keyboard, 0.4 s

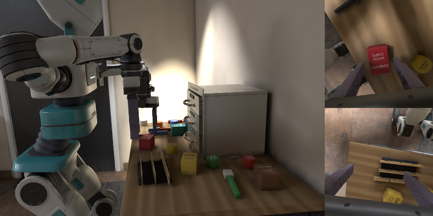R -95 208 722, 0 100 0, -10 0 100, 128. L -90 331 1098, 1 100 0, 97 -1 -24, 74. Base. Camera 417, -1 20 98, 100 4 0

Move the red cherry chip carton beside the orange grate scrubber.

L> a1 f2
